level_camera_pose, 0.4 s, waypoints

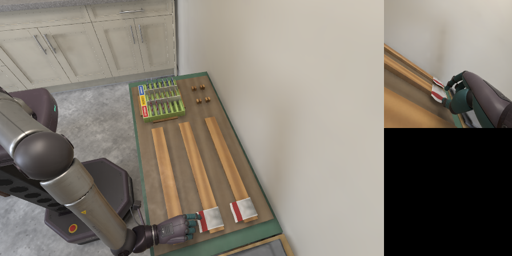R 34 749 114, 68 72 17, 70 -70 17, 6, tips 15 37 124, 20 71 126, 6 44 64, -10 43 57, -21 41 52. Base. Camera 808, 3 82 57, 100 -3 0
R508687279568572517570430517006t500500500i500500500m500500500r500500500l500500500 B500500500

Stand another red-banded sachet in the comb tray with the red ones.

R512692279567572517570431517013t500491501i495495500m500499511r500498507l500498506
